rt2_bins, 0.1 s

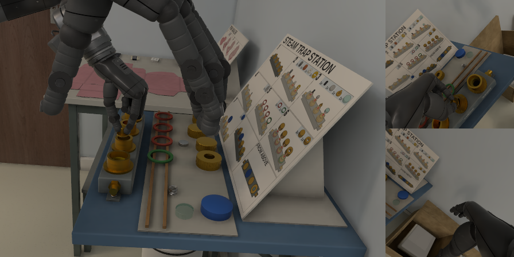R 472 -340 283, 0 0 -100, 100 0 0, 96, tips 15 -12 123, 21 106 124, 4 106 125, -13 107 122, -28 104 102. L 451 55 82, -1 0 -100, -95 33 1, 0, tips 15 -35 124, 16 -55 126, 6 -45 65, -10 -42 58, -22 -41 52. Base. Camera 478 -603 386, 15 90 -41, 99 -12 11

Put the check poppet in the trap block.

0 128 128 128 128 128 128 0 128 128 128 128 128 128 128 128 128 128 128 128 128 128 128 129 128 127 128 128 128 255 128 129 128 128 128 128 128 128 129 128 128 128 128 128 128 128 128 128
